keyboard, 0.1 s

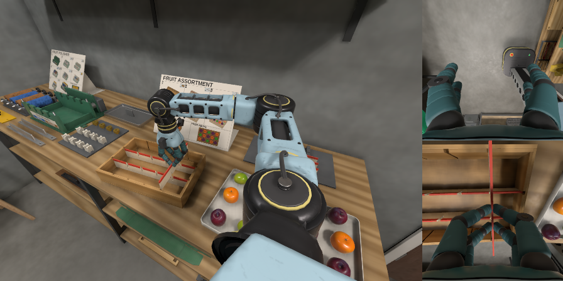R -130 451 467, 4 100 -2, 94 -5 -34, 0, tips 19 -7 130, 19 6 131, -19 6 131, -19 -6 131. L -416 260 -302, 0 100 0, 46 0 89, 112, tips 19 66 131, 19 -66 131, -19 -66 131, -19 66 131. Base. Head -62 38. Camera 557, 0 61 79, 100 0 0

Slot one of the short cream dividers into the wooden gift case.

R> f5
